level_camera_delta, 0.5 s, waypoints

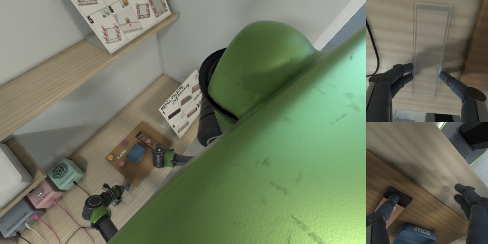R -151 935 237, -10 99 -4, 16 -2 -99, 111, tips 0 -66 145, 12 62 147, -12 62 147. L -358 950 17, -2 100 -1, 60 2 80, 49, tips 0 33 144, 12 -34 146, -12 -34 146. Base. Camera 970, 0 88 47, 100 0 0

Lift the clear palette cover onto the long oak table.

R502508497494501499485t500513503i500500500m500500500 L500502500500500500511t500506500i500494500m500494500 B500500500
